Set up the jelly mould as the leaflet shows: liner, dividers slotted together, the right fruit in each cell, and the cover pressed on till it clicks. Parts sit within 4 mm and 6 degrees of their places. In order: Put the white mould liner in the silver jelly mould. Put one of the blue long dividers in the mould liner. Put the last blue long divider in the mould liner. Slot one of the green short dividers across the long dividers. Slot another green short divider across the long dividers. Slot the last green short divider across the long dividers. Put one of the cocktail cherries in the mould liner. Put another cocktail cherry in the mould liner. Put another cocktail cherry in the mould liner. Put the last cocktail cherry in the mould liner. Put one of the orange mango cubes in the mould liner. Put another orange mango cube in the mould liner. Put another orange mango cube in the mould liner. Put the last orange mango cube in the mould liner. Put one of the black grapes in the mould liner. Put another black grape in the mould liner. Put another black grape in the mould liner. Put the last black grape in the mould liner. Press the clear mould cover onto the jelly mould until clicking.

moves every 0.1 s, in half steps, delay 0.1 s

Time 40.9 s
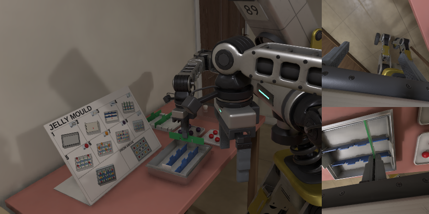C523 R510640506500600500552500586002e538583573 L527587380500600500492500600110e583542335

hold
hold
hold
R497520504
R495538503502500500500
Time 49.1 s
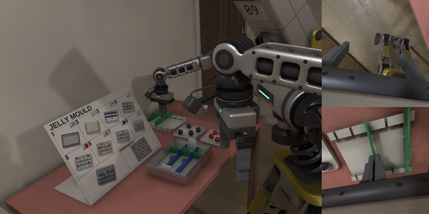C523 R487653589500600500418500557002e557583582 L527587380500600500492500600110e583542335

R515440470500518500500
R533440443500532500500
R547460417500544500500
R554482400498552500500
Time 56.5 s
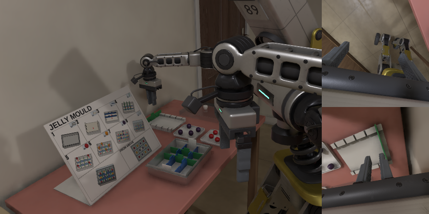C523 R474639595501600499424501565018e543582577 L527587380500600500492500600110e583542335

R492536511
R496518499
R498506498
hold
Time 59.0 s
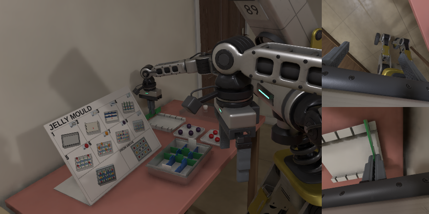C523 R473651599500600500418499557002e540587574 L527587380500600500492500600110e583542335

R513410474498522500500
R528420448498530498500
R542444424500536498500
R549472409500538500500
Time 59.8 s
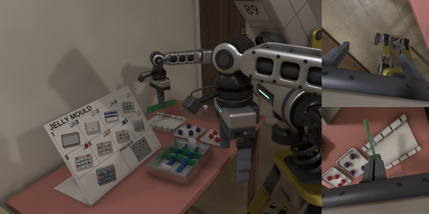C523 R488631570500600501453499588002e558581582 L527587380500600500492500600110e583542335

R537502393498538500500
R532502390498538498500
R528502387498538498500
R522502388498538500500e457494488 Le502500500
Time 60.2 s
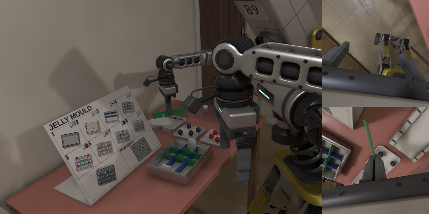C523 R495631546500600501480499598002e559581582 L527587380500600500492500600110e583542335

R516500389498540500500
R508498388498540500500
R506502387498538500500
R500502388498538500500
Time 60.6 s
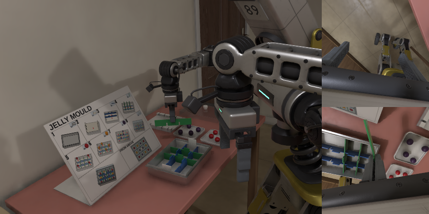C523 R498631522500600501509499600002e547580578 L527587380500600500492500600110e583542335

R496500387498540500500
R491502389500540500500e410498433
R491508391500538500500e416498426
R491524403498534500500e433506431
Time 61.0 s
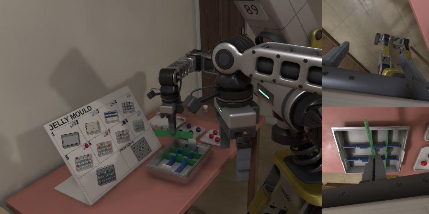C523 R497631498501600501537499593002e528580566 L527587380500600500492500600110e583542335

R492540421498528500500
R494540452500518502500
R499532482500508502500
R501518496
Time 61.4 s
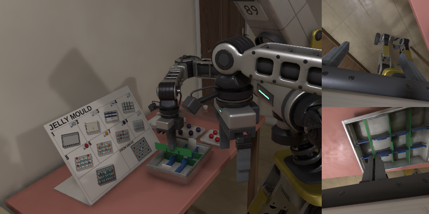C523 R496639483500600500552499585002e516583553 L527587380500600500492500600110e583542335

hold
hold
hold
R500520502
R498540502
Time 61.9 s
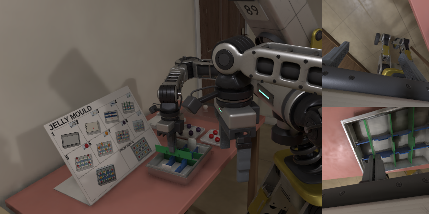C523 R496640483500600500553500585002e516584553 L527587380500600500492500600110e583542335

R498540502
R500526500
R500512500
hold
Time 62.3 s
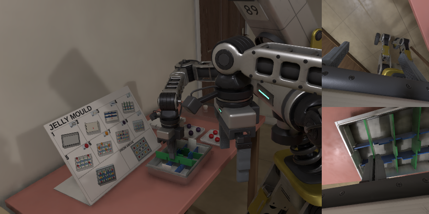C523 R496648484500600500553500585002e516588553 L527587380500600500492500600110e583542335

R500502500
hold
hold
R500504500
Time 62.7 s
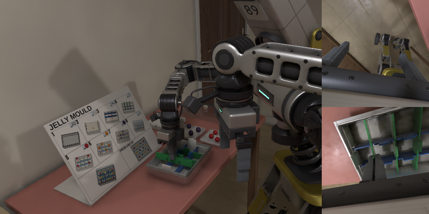C523 R496649483500600500553500585002e516588553 L527587380500600500492500600110e583542335

R500508500
R500512500
R500512500
R502512498
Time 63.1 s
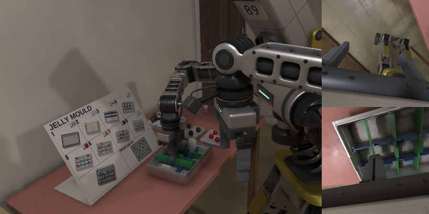C523 R496650484500600500553500585002e516589553 L527587380500600500492500600110e583542335

R502510498
R500510498
R500512500
R500512500
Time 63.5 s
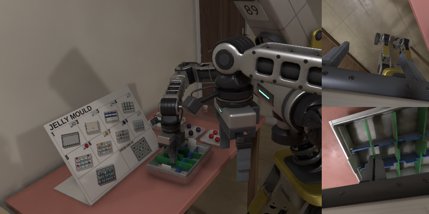C523 R496653483500600500553500585002e516590552 L527587380500600500492500600110e583542335

R500510502
R500510500
R500512500
R500512500
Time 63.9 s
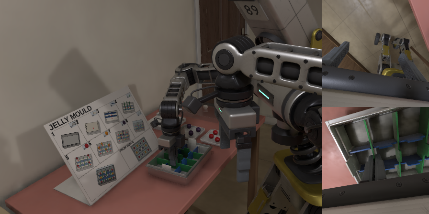C523 R496655483500600500553500585002e516591552 L527587380500600500492500600110e583542335

R500512500
hold
R500500500500500500500
hold
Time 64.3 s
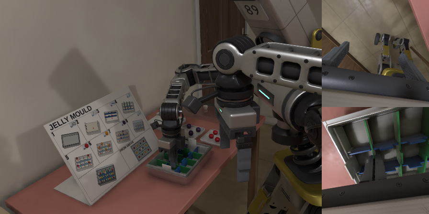C523 R496656483500600500553500585002e516592552 L527587380500600500492500600110e583542335

hold
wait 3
R500500500500500500513
hold
hold
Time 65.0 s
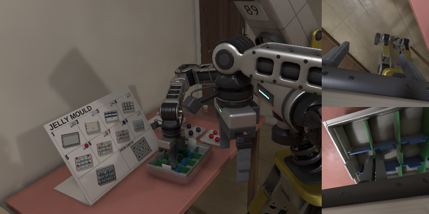C523 R496656483500600500553500585015e516592552 L527587380500600500492500600110e583542335

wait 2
R502492500
R502480500
R500462500
R500448502500500500519
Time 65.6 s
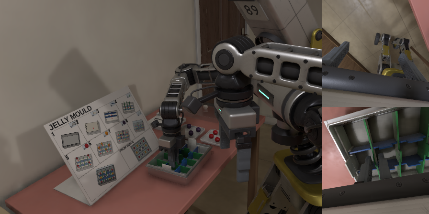C523 R496655483500600500553500585015e516591552 L527587380500600500492500600110e583542335

R508448534500492498500
R520458573500482498500
R526476592500478500500
R528490594500478500500
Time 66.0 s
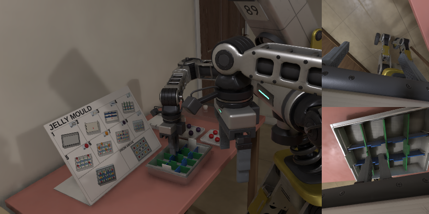C523 R498644491500600500547500588015e521586559 L527587380500600500492500600110e583542335

R522498573500482498500
R514500547500490498500
R506500523
R501500508500498500500
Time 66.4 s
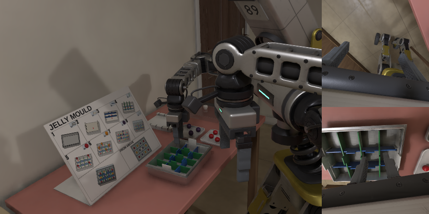C523 R503643507500600500536500593034e535585572 L527587380500600500492500600110e583542335

hold
hold
B500500497
B500500485
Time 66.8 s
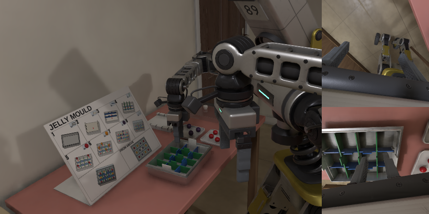C523 R503643508500600500535500594034e536584572 L527587380500600500493500600110e583542335

B500500467
B500500451
R502500502 L498500502 B500500443
B500500444
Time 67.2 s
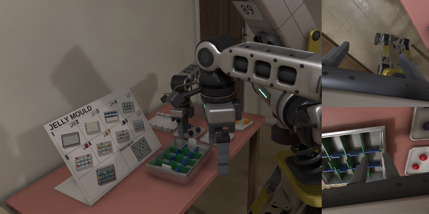C523 R509643518500600500545500589034e546585577 L519587388500600500504500600110e572542337

L500500502 B500500452
B500500467
L502500498 B499500485
R498500498 B490500489
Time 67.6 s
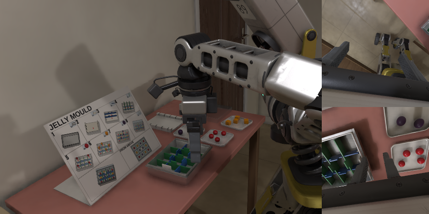C523 R518643528500600499556500583034e565584582 L511587398500600500516500599110e555541341

B476500478
B463501465
B459502461
R502500500 L500500500 B466501467
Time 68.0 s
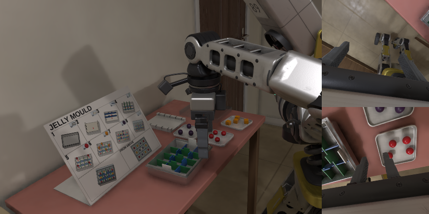C523 R535643531500600499562500578034e582585582 L518587402500600500524500597110e557542342

B482500482
R496502499 L496502499
hold
hold
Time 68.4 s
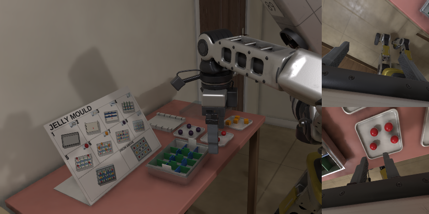C523 R545643532500600499566500575034e599585581 L523587404500600500528500596110e559542343

hold
hold
hold
hold
R498514500
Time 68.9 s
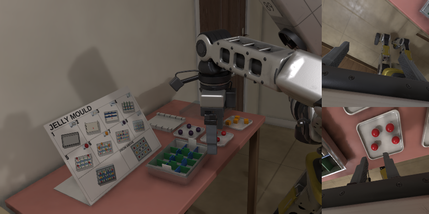C523 R545643532500600500566500575034e598585581 L522587404500600500528500596110e559542343

R496532501
R498554502
R500566500
R500562500
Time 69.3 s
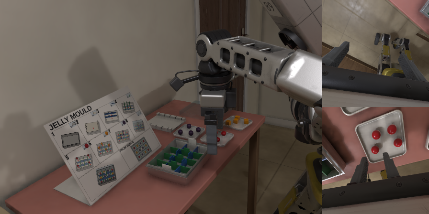C523 R544649532500600500566500575034e598587581 L522587404500600500528500596110e559542343

R500548500
R500526500
hold
hold
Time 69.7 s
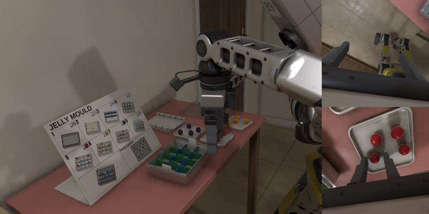C523 R545660532501600500566500575034e597591580 L522587404500600500528500596110e559542343

R500498500502500500485
hold
hold
hold
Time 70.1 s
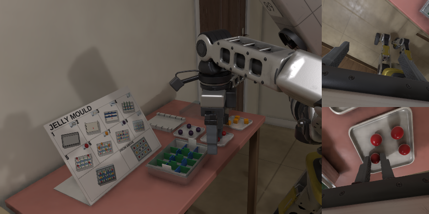C523 R545660532500600500566500575021e597591580 L522587404500600500528500596110e559542343

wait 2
R500480500
R498456498
R490436486500496500500
R479430470498492500500
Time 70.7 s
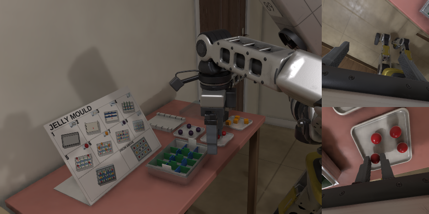C523 R544655532500600500566500575021e597589580 L522587404500600500528500596110e559542343

R464444449498490500500e440480483
R451466432500490500500
R444484425500488500500
R445496423500488500500
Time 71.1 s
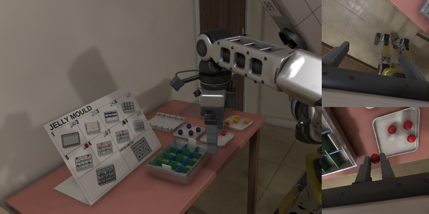C523 R537643522500600500560500580021e585586576 L522587404500600500528500596110e559542343

R451500430500490500500
R458502440500492502500
R469502458
R482502474
